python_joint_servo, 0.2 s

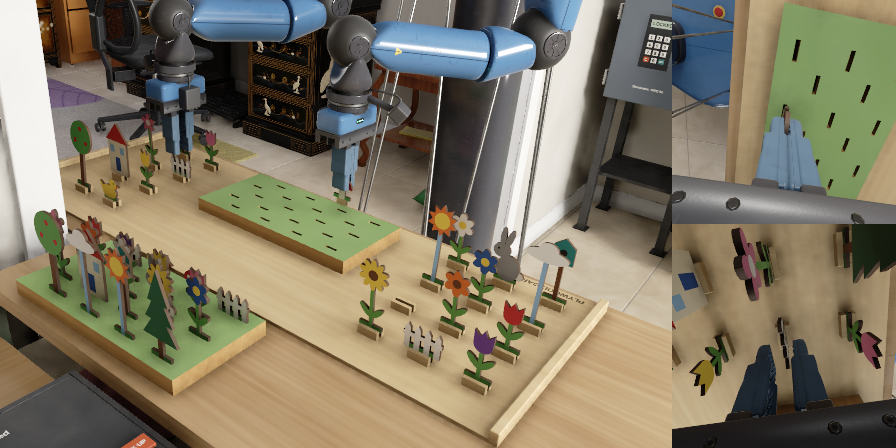R joints 15 2 93 0 -95 -104, 435 -309 75, 0 0 -100, -100 2 0, 19. L joints -35 0 97 0 -97 -56, 370 13 82, 0 0 -100, 100 -2 0, 3. Torso joints 845. Base. Camera 1197 602 516, -72 -52 -45, -61 79 5
right.servo_j([0.256, 0.032, 1.625, -0.002, -1.659, -1.808])
right.gripper.move(0.019)
left.servo_j([-0.611, -0.008, 1.694, -0.001, -1.687, -0.980])
left.gripper.move(0.003)
torso.move(0.845)
base.move(0.000, 0.000, 0.000)

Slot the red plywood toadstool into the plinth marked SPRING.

right.servo_j([0.255, 0.032, 1.614, -0.003, -1.647, -1.808])
left.servo_j([-0.610, -0.006, 1.672, 0.002, -1.665, -0.980])
left.gripper.move(0.000)
